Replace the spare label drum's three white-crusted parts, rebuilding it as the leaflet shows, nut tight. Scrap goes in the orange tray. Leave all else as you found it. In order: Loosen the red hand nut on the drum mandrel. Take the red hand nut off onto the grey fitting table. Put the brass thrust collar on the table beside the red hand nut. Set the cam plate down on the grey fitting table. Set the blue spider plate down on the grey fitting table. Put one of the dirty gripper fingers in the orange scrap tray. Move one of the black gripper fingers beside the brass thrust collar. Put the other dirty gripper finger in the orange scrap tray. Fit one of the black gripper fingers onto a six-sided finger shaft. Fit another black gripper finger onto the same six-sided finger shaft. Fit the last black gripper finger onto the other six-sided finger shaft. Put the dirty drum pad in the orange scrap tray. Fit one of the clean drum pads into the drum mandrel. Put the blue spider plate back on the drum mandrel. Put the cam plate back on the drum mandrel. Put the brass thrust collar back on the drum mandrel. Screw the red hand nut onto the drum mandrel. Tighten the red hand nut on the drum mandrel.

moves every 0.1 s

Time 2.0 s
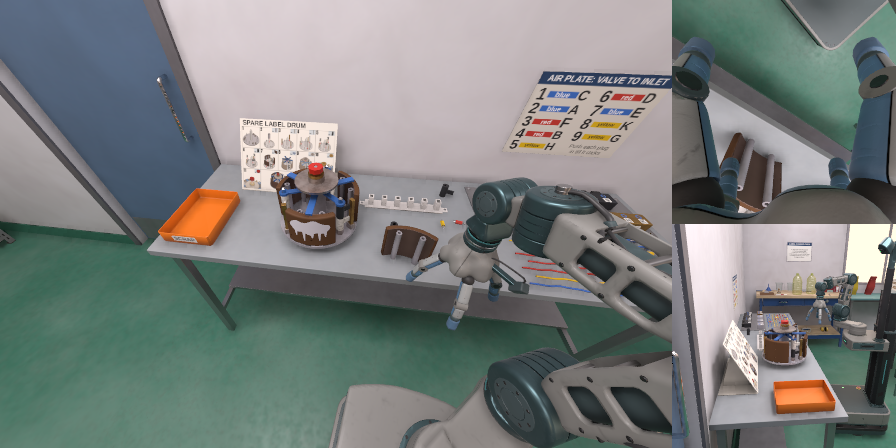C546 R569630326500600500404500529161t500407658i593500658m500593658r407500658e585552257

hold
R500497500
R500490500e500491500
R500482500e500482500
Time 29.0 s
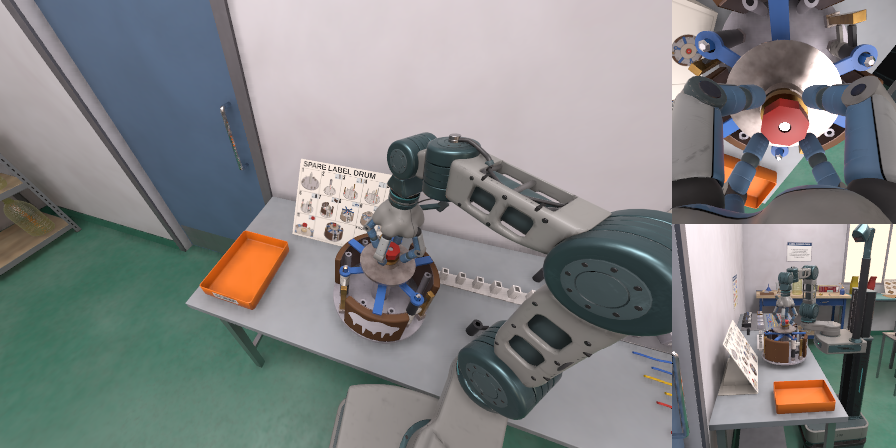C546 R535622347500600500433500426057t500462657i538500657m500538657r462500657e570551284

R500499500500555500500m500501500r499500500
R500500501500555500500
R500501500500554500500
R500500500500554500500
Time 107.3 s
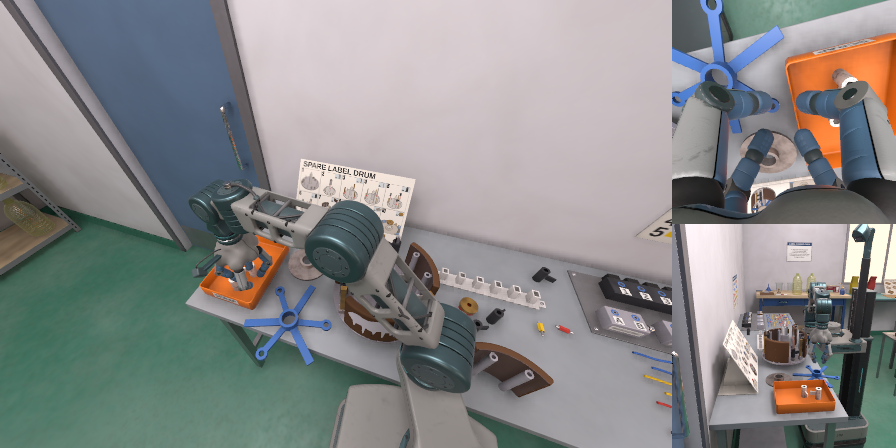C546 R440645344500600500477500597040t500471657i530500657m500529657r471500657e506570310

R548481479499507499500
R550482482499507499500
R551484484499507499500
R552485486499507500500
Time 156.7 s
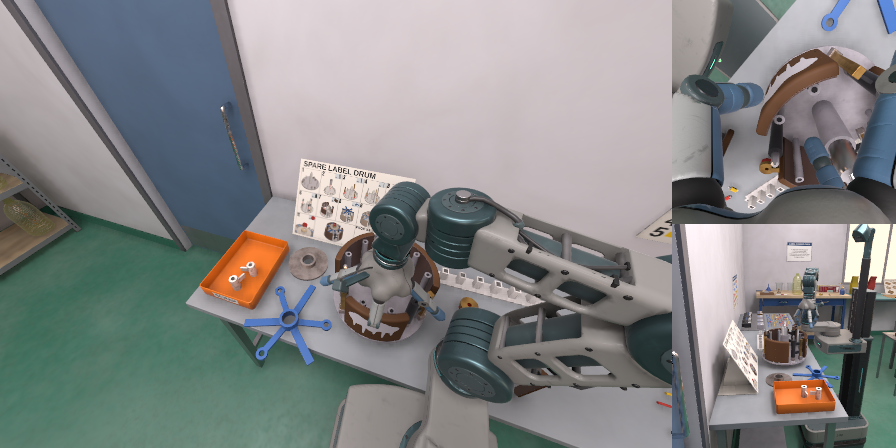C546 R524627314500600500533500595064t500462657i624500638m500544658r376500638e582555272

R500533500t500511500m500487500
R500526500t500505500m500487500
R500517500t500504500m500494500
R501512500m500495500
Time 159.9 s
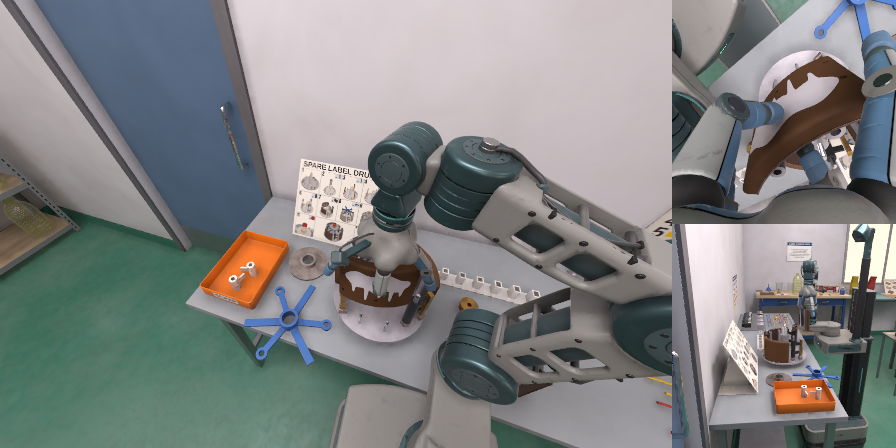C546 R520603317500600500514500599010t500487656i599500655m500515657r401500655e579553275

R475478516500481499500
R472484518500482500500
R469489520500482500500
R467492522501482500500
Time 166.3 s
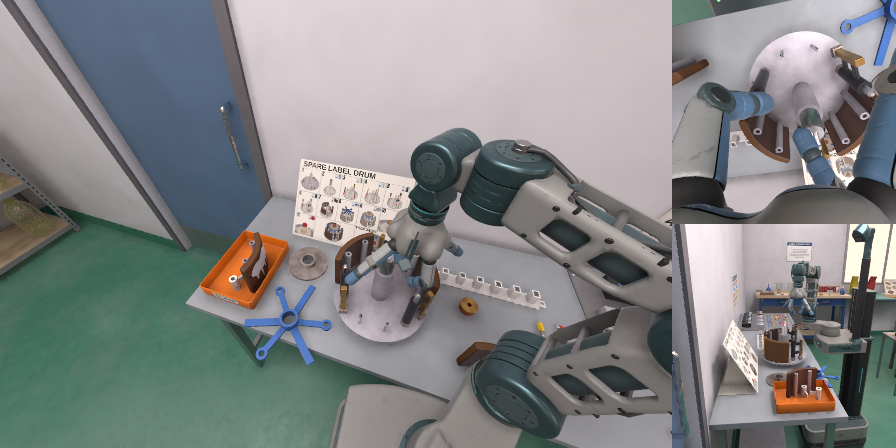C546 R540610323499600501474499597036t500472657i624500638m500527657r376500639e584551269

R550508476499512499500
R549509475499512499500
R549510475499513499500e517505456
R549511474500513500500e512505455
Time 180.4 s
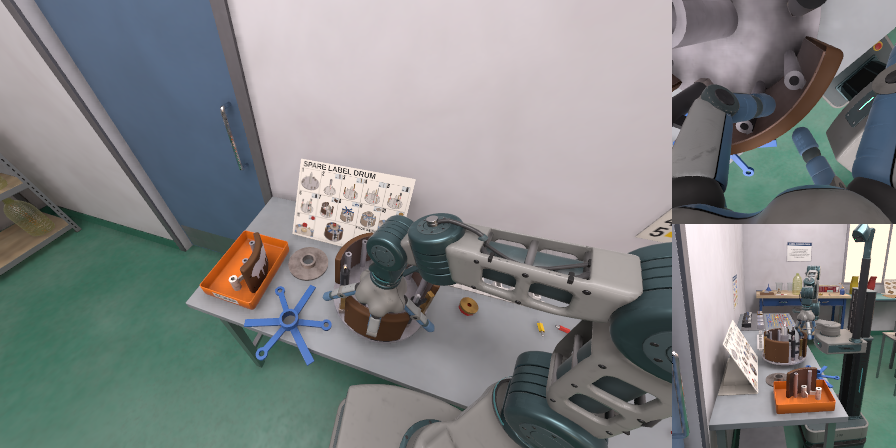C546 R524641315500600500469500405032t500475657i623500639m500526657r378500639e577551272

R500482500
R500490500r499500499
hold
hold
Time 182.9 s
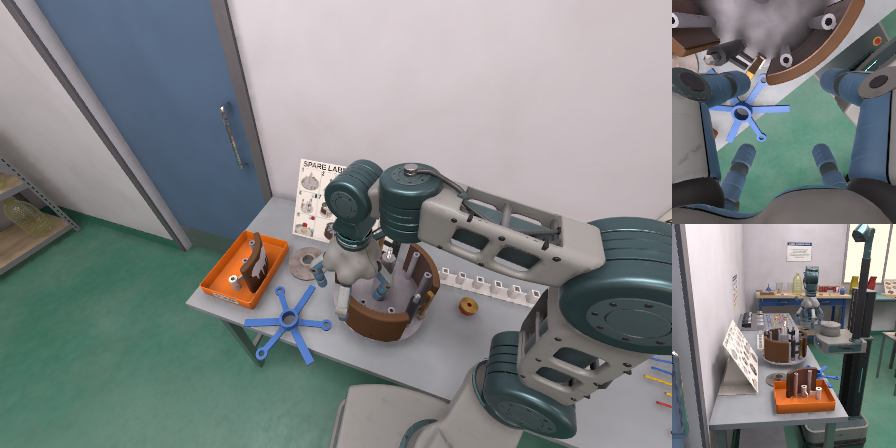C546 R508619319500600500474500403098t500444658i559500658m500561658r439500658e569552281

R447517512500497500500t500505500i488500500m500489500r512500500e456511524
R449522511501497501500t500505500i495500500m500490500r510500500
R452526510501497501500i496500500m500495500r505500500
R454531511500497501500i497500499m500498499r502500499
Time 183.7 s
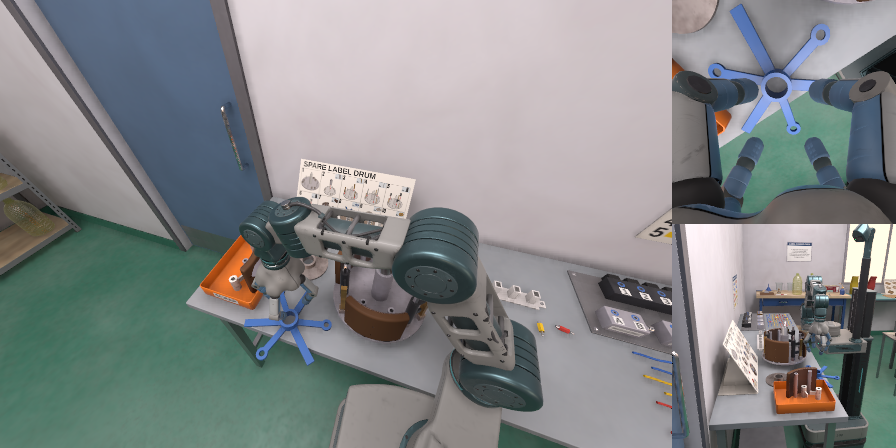C546 R468648328501600500484500401075t500453657i546500657m500547658r453500657e533565299

R486550504501498501500m500501500r499500500
R494543502e489518503
R499531500e495512501
R501519500e499506500
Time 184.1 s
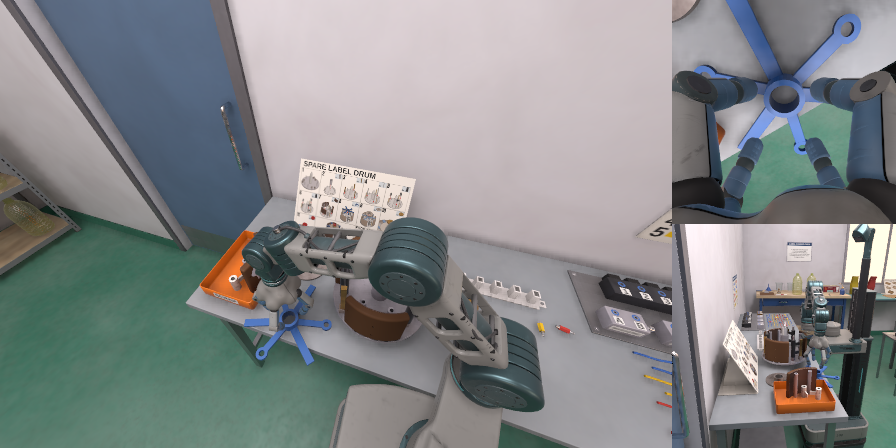C546 R466663329501600500485500401076t500452657i547500657m500548657r453500657e526571301

R500508500500500501500
hold
hold
R501500500
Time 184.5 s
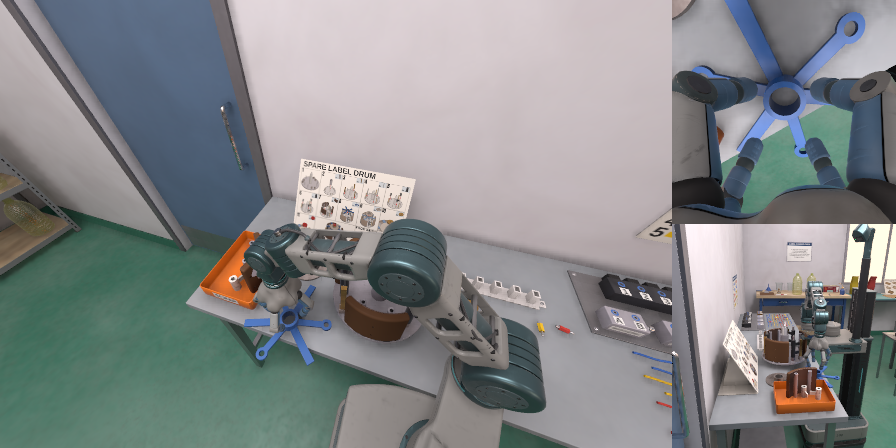C546 R466666329500600500485500401076t500452657i547500658m500548657r453500657e526572302

R501505500
R500514500
R500522500500499500500
R500527499
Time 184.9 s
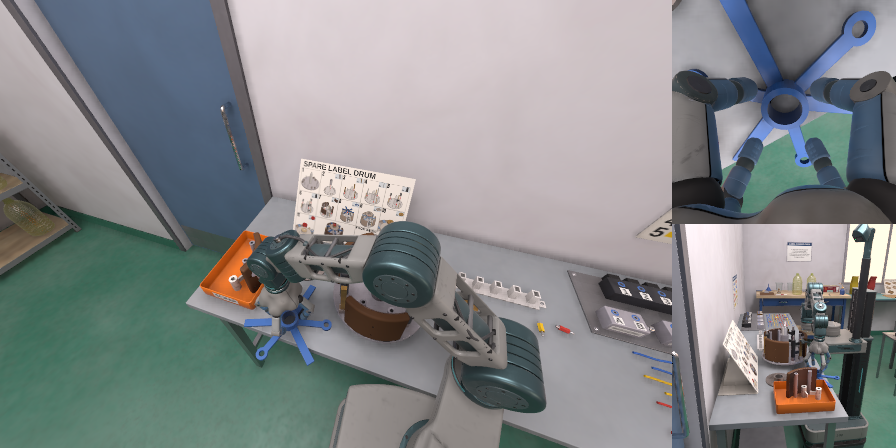C546 R466672329500600500486500401076t500452657i547500657m500548657r453500657e525574302

R500525499t500512500i488500500m500488500r512500500
R500518500
R500510500t500512500i488500500m500488500r512500500
Rt500504500i496500500m500496500r504500500
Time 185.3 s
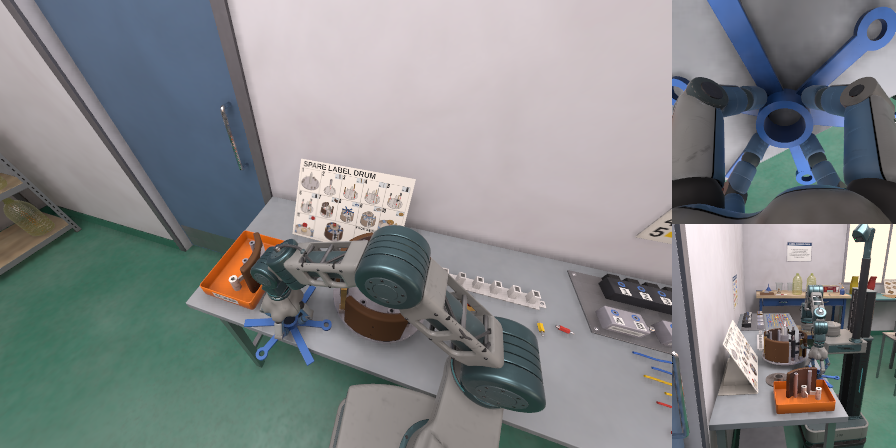C546 R465679329500600500486500401053t500465658i536500658m500536658r464500657e522577303

Rt500506498i491500497m500491497r509500497
R500500500t500513495i479500492m500479492r520500492
Rt500521491i468500485m500468485r531500485
R500495500t500521491i468500485m500468485r531500485
R500487500m500469485
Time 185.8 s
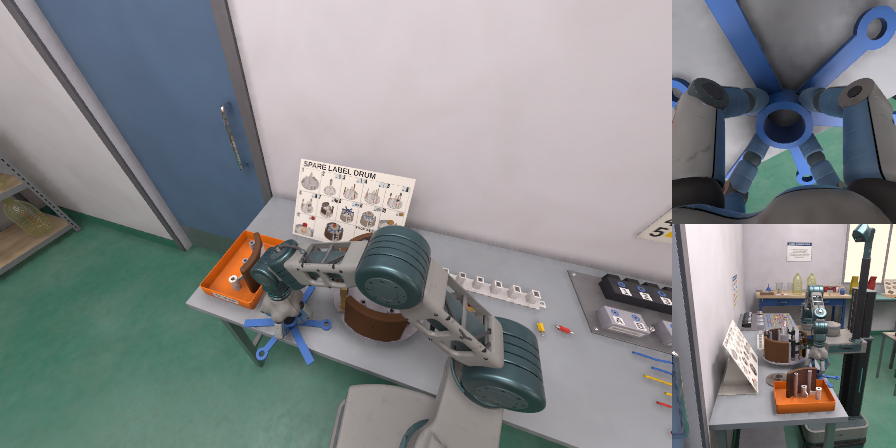C546 R466679329500600500486500401048t500467656i534500657m500534657r467500656e522577303

R500475500
R500461500
R500452500
R500448500
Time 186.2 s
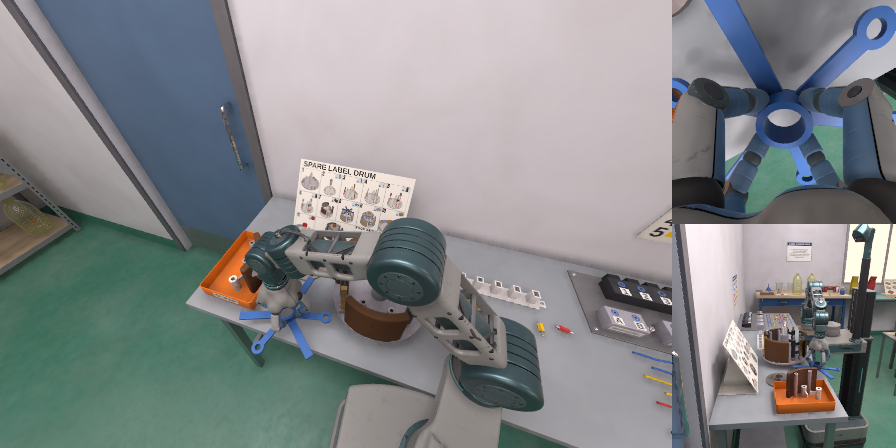C546 R465664329500600500486500401048t500467656i534500657m500534657r467500656e526571301

R500447500
R500446500e510488496
R501448500500501500500e507492497
R503453501500504500500
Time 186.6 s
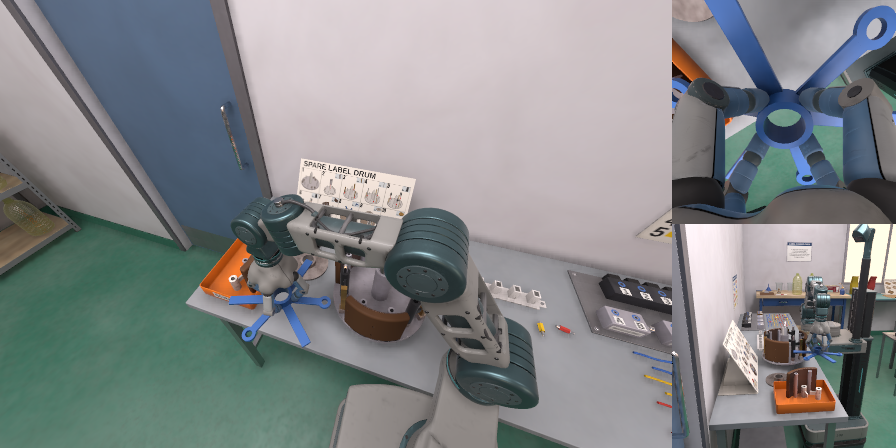C546 R466641329500600501485500401048t500467656i534500657m500534657r467500656e531565299

R511458503500508500500
R521460506500512500500
R532461508500514500500
R539465510499514499500
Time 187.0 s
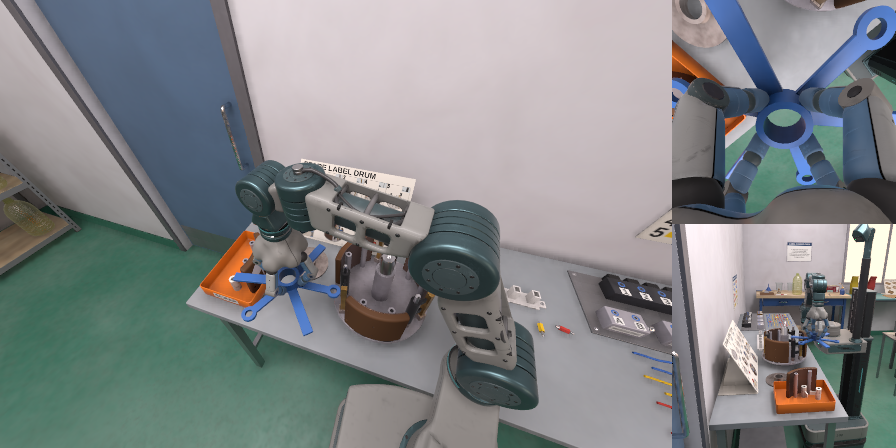C546 R474624331499600501470501405048t500467656i534500657m500534657r467500656e539560298

R543470511499514499500
R545474513500514500500
R547477512500514500500
R548479512500513499500
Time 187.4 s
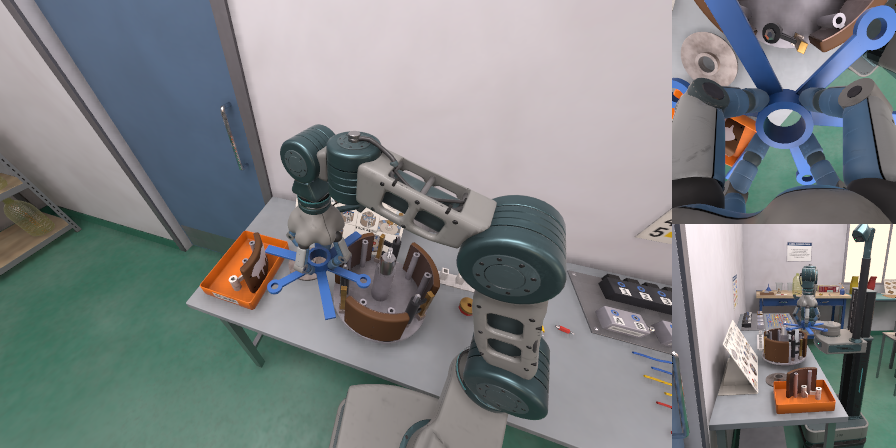C546 R493612336499600501450500413048t500467656i534500657m500534657r467500656e552556294

R549483513500513499500
R550486514500514499500
R551488513500515499500
R551491513500516500500
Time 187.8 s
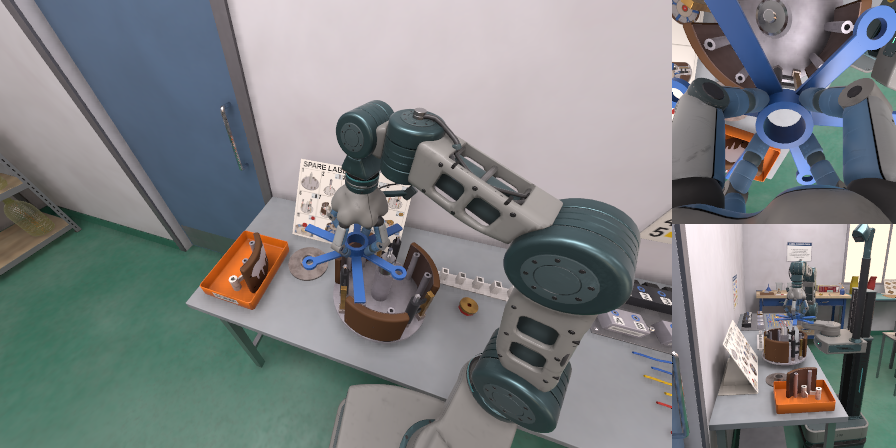C546 R515606342500600501433500426048t500467656i534500657m500534657r467500656e564553290

R548497513500516500500
R542503511499516500500
R531508508500514500500
R518513505500511500500
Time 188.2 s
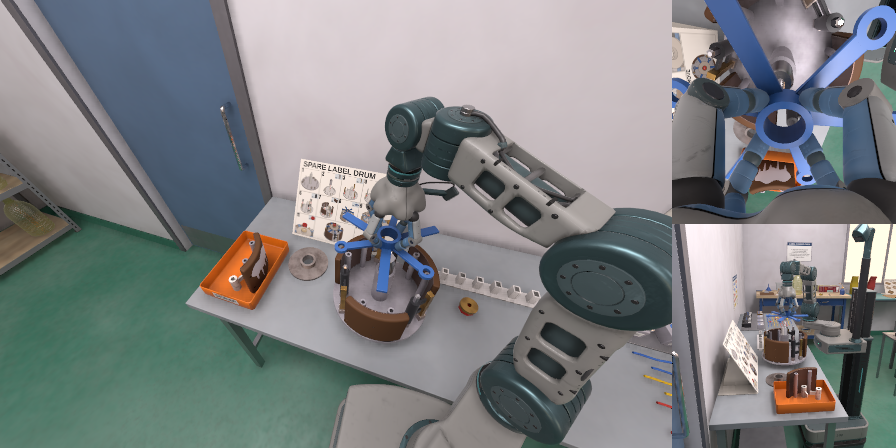C546 R533607346500600501418500443048t500467656i534500657m500534657r467500656e572553286

R508517502500507500500
R502522501
R500524500
R500522500
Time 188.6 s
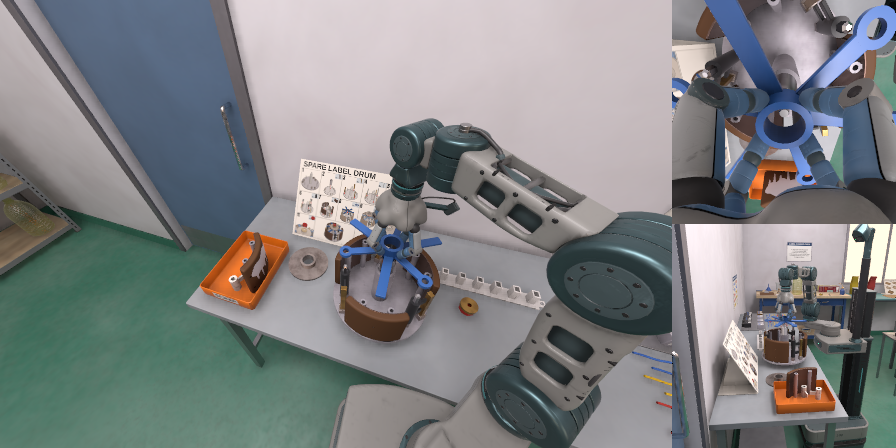C546 R535617347500600500414500448048t500467656i534500657m500534657r467500656e573553285

R500515500
R500506499
hold
hold
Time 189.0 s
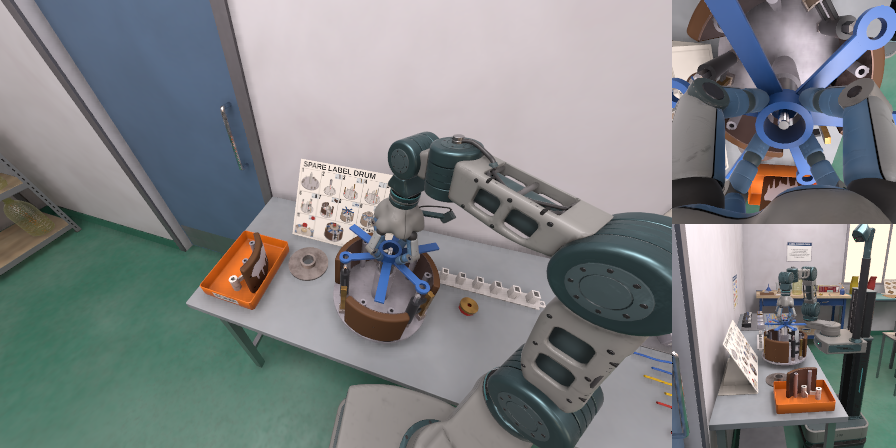C546 R535621347500600500414500448048t500467656i534500657m500534657r467500656e573553285

hold
R500500501
R500502501500501499500
R500504501
R500505500
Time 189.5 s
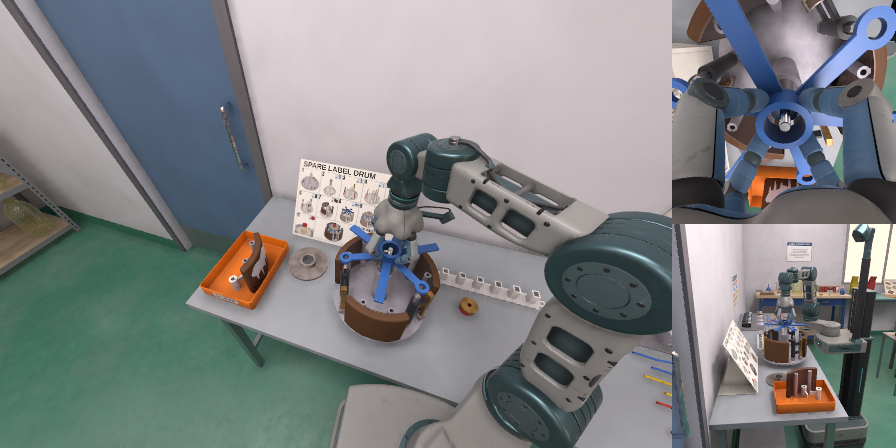C546 R535622347500600500414501449048t500467656i534500657m500534657r467500656e572553285

R501505500
R501504500
R500504500
R500505499t500519492i469500484r530500486
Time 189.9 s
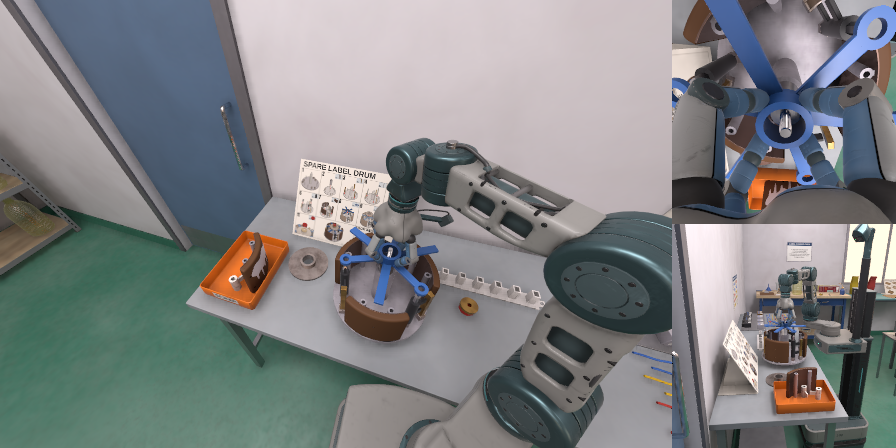C546 R535624347501600500414501449048t500467656i534500657m500534657r467500656e573553286

R500506500
R500505500
R500504500
R500504500
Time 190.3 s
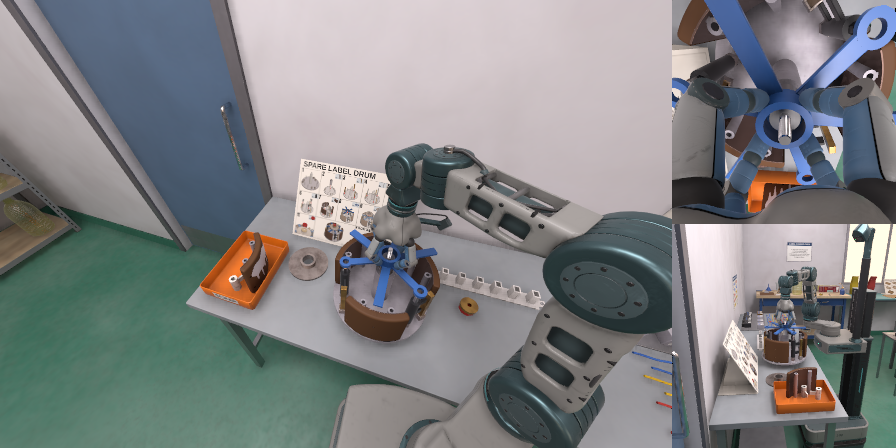C546 R535627347501600500414501449048t500467656i534500657m500534657r467500656e572553286

R500505500
R500505500
R500505500
R500504500
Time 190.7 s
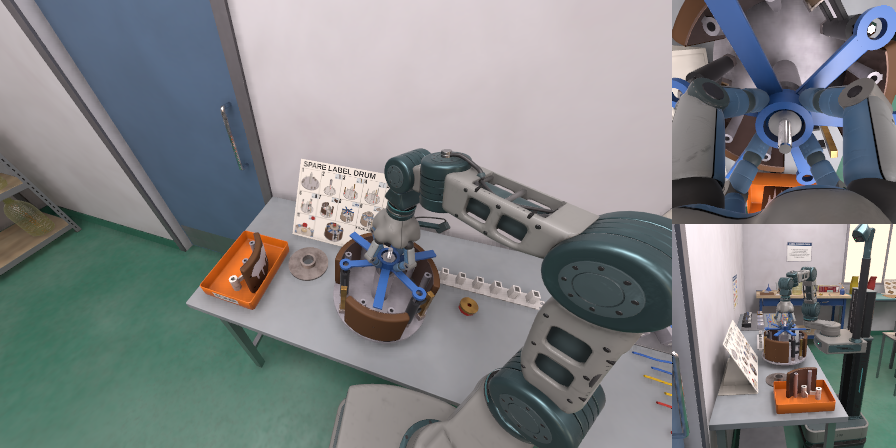C546 R535629347501600500414501449048t500467656i534500657m500534657r467500656e572553286

R500504500
R500505500
R500505500
R500505500
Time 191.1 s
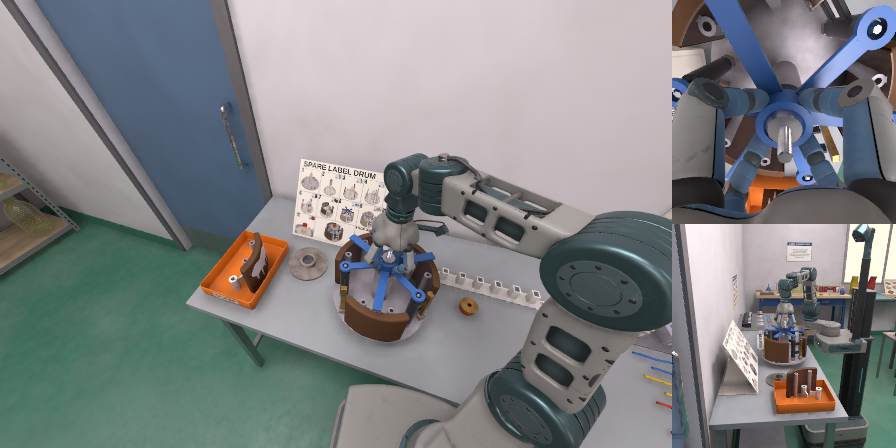C546 R535632347501600500414501449048t500467656i534500657m500534657r467500656e572554286

R500504500
R500504500
R500505500
R500505500
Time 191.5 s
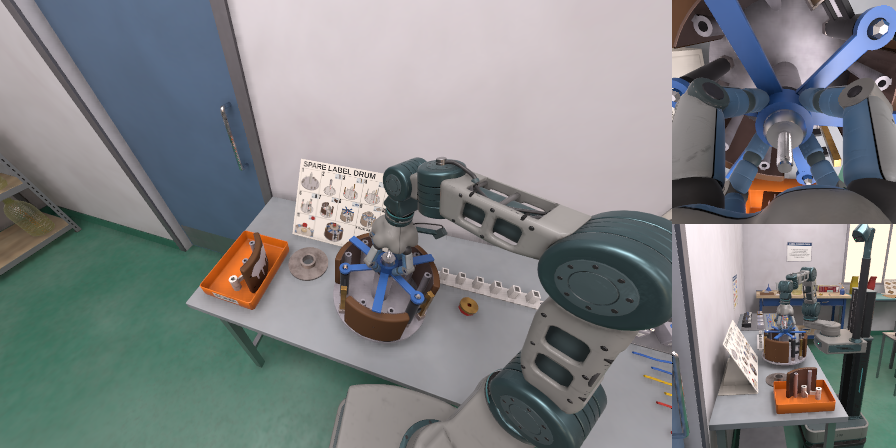C546 R535634347501600500414501449048t500467656i534500657m500534657r467500656e572554287

R500505500
R500505500
R500504500t500510497i483500494m500483494r516500495
Rt500501500i501500500m500500499r501500500
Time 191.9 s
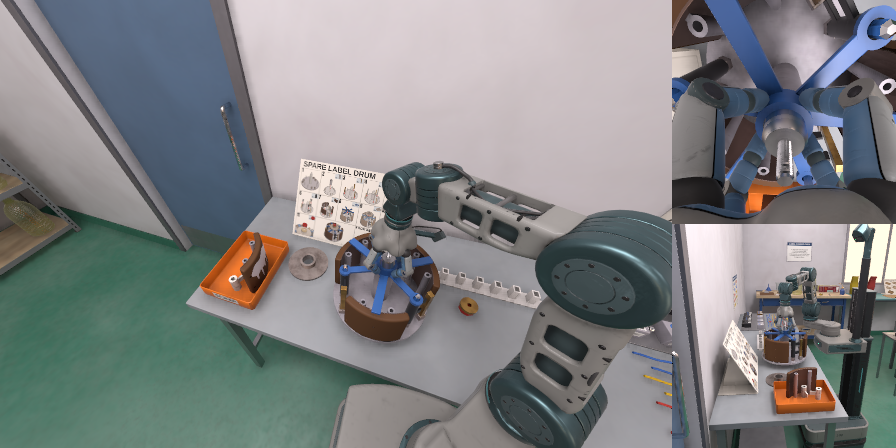C546 R535636347501600500414501449048t500467656i534500657m500534657r467500657e572554287

Rt500498500i502500500m500502500r498500500
Rt500496500i504500500m500504500r496500500
Rt500489500i510500500m500510500r489500500
Rt500486500i512500500m500512500r487500500
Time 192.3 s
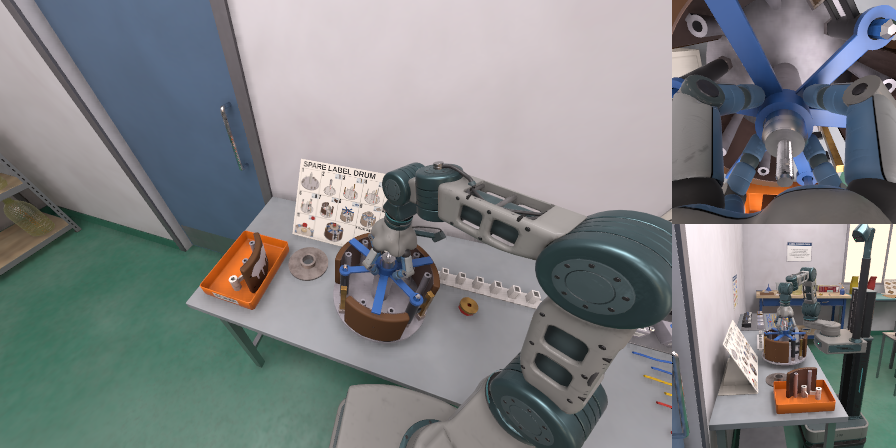C546 R535636347501600500414501449064t500459657i541500657m500541657r459500657e572554287

Rt500491500i509500500m500509500r491500500
hold
R500495500
R500486500
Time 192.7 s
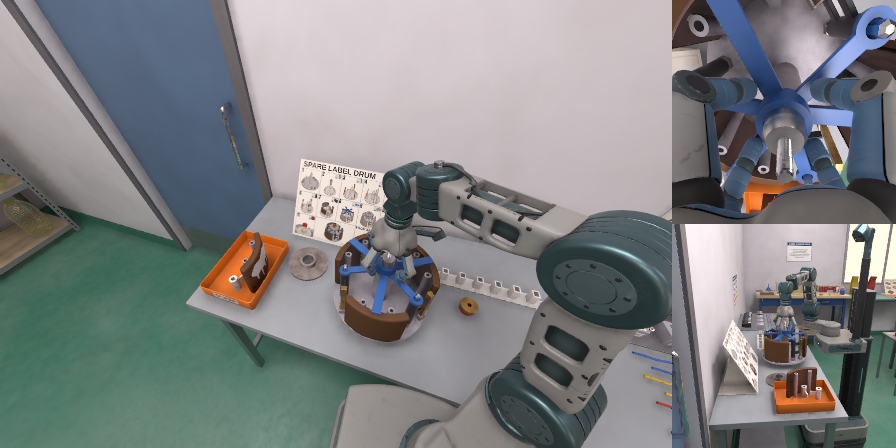C546 R535635347500600501414501449076t500452657i547500657m500547657r453500657e572554287

R500473500
R500461500
R497455500
R492457500
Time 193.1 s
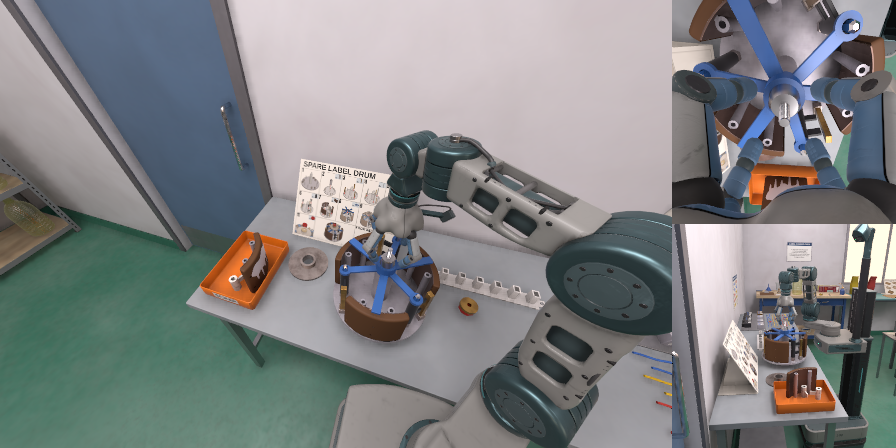C546 R534618347500600501414501449077t500452657i548500657m500548657r453500657e572553285

R483466501
R474477503
R464490505499499500500
R454503508
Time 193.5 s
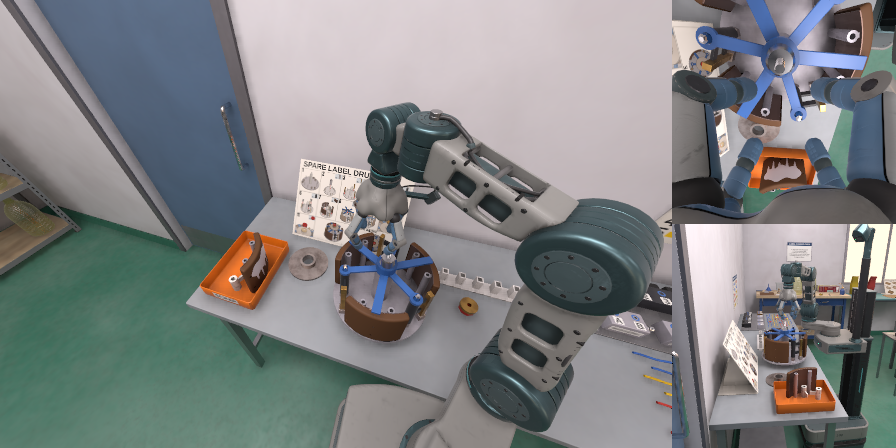C546 R524609348500600500414500448077t500452657i548500657m500548657r453500657e566553290

R450515512
R452523515
R456528518
R459531521
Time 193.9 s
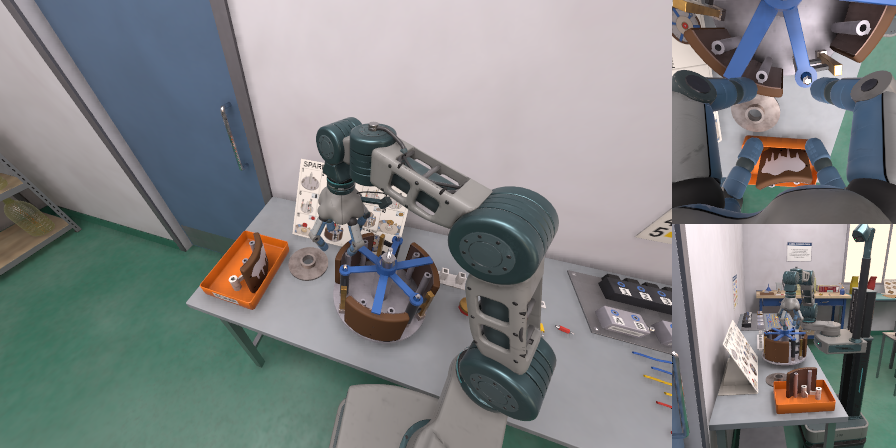C546 R502620356501600500414500448077t500452657i548500657m500548657r453500657e552558302

R462534525
R465537527
R469539528
R472540528
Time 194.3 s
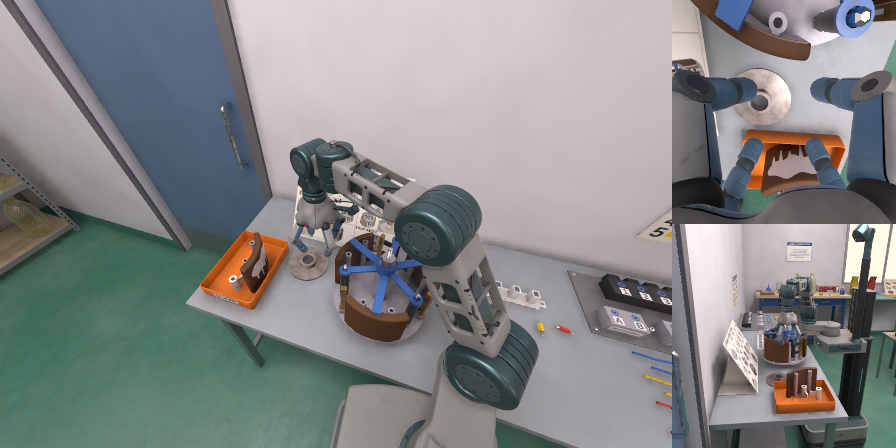C546 R487636367501600499414500448077t500452657i548500657m500548657r453500657e538566314

R475542529
R478544529
R482545527
R485544524
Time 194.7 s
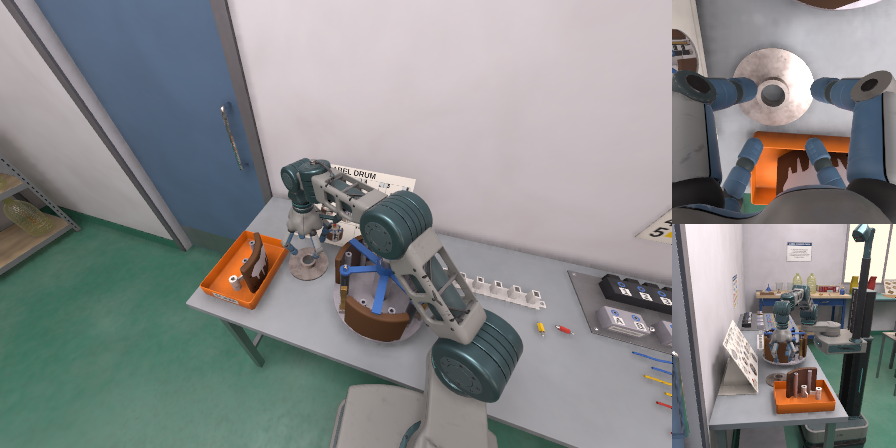C546 R478655379501600499414500448077t500452657i548500657m500548657r453500657e527577325

R490539518
R495530510
R499519504
hold
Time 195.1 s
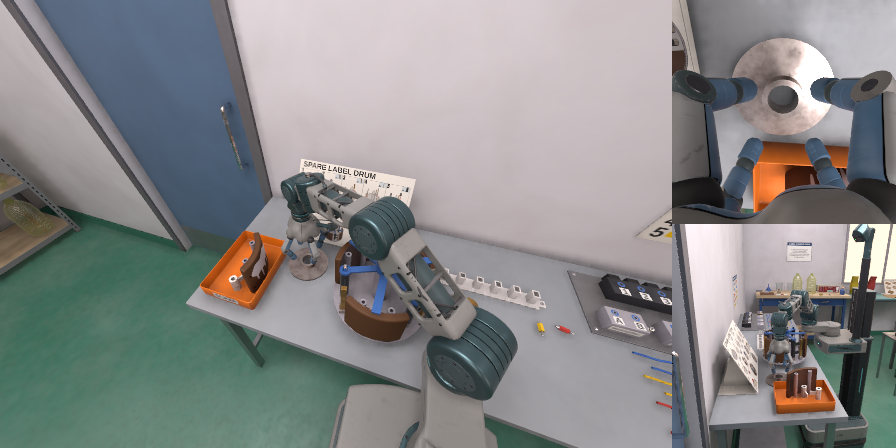C546 R476665382500600499415500448077t500452657i548500657m500548657r453500657e522584330

hold
hold
R500509500
R500519501
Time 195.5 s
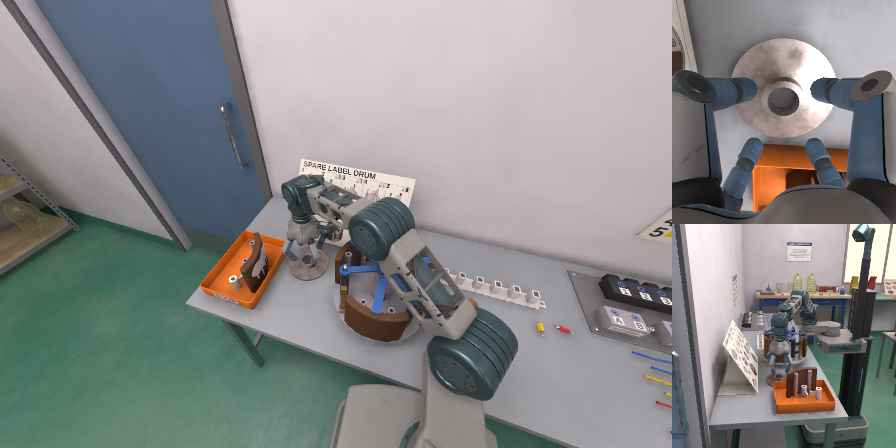C546 R476668383500600500414500448077t500452657i548500657m500548657r453500657e522584330

R500526501
R500527500t500505500i495500500m500495500r505500500
R500522499t500511500i489500500m500489500r511500500
R500514500t500511500i489500500m500489500r511500500
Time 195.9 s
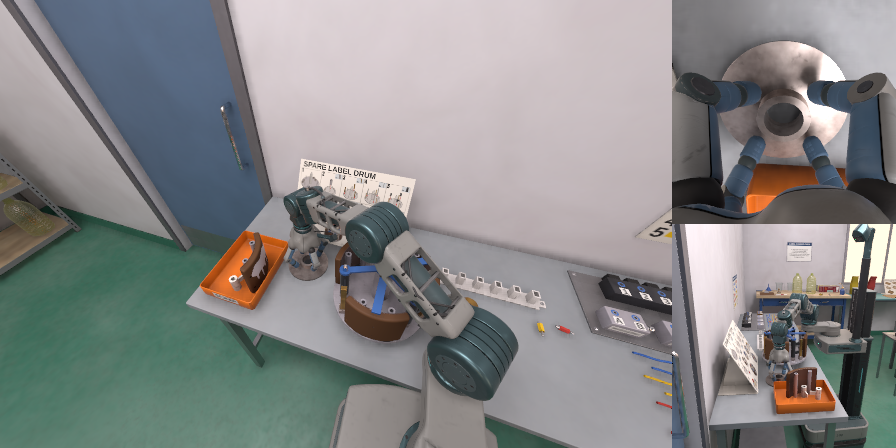C546 R476679383500600500414500448063t500459657i541500657m500541657r459500657e521589332

R500506500t500511500i489500500m500489500r511500500
Rt500504500i496500500m500496500r503500500
R500500500t500504499i493500498m500493498r507500498
Rt500510496i482500493m500483493r517500493
R500499500t500518492i472500487m500473487r528500487
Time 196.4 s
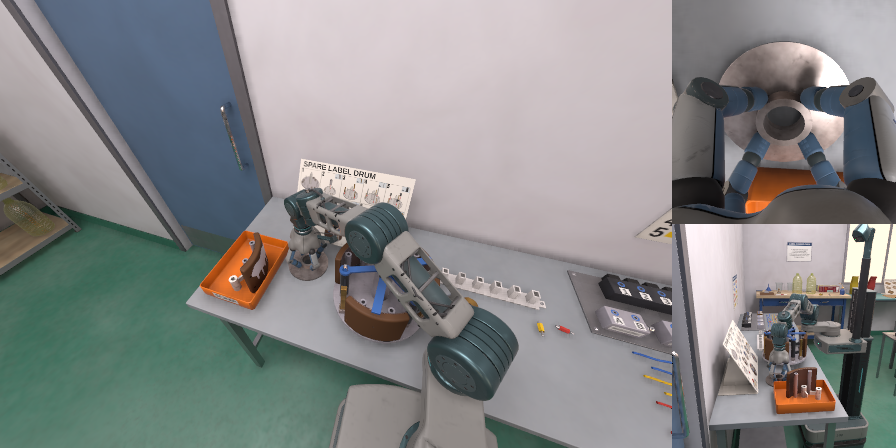C546 R476680383500600500414500448050t500465657i535500657m500534656r466500657e520589332

R500491500i472500487m500473488
R500481500
R500468500
R501457500
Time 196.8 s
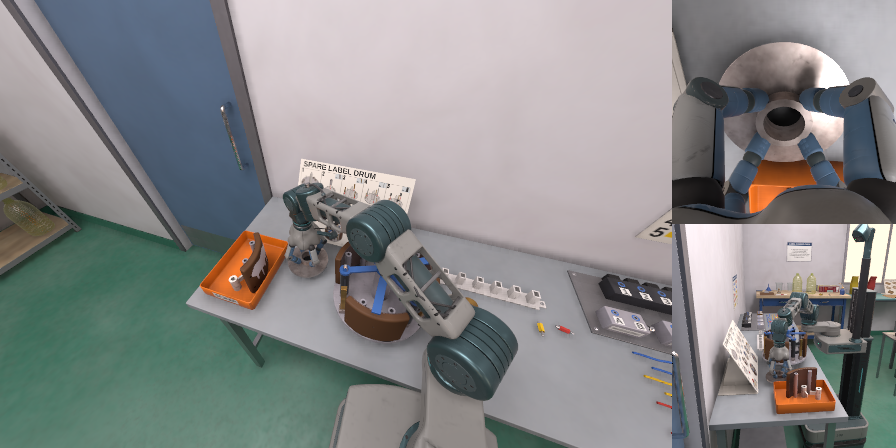C546 R476673383500600500414500448048t500466656i534500656m500533656r467500656e521586331

R501449499e506483493
R502447498e506485493
R506447496
R510448495
